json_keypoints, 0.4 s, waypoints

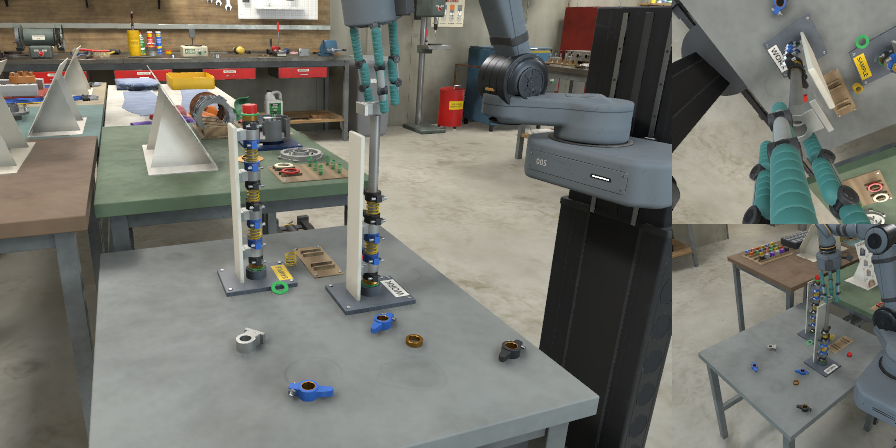R 443 -158 393, -18 0 -98, 98 1 -18, 38. Base. Camera 1031 709 529, -47 -82 -34, -87 49 1
{"arm": {"points": [464.6, -157.9, 510.5, 414.0, -158.7, 397.9, 471.2, -157.9, 387.2]}, "base": [0.0, 0.0, 0.000]}

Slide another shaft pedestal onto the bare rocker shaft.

{"arm": {"points": [447.1, -158.5, 451.9, 415.2, -159.8, 333.3, 467.1, -158.7, 330.7]}, "base": [0.0, 0.1, 0.000]}
